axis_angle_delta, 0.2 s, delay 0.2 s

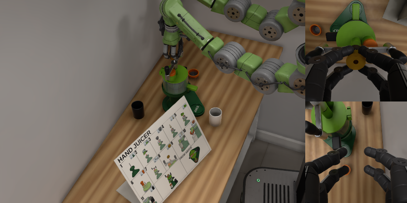R 647 -287 322, 8 43 -90, 95 -30 -6, 27, tips 19 -22 147, 18 22 146, -18 22 146, -18 -22 146. L 604 -119 330, 0 0 -100, 26 97 0, 7, tips 19 11 146, 18 -12 146, -18 -12 146, -18 11 146. Base. Camera 337 1259 1572, 18 -65 -74, -98 -19 -8

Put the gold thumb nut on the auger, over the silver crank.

right position: 0.0 0.0 0.0; gripper: 2.7; thumb: 0.0 0.1 0.0; index: 0.0 0.0 0.0; middle: 0.0 0.1 0.0; ring: 0.0 0.0 0.0
left position: -0.1 0.0 -0.9; gripper: 0.0; thumb: -0.1 -1.2 -0.5; index: 0.1 1.6 -0.7; middle: 0.1 1.6 -0.7; ring: 0.1 -1.3 -0.5
base: 0.0 0.0 0.0
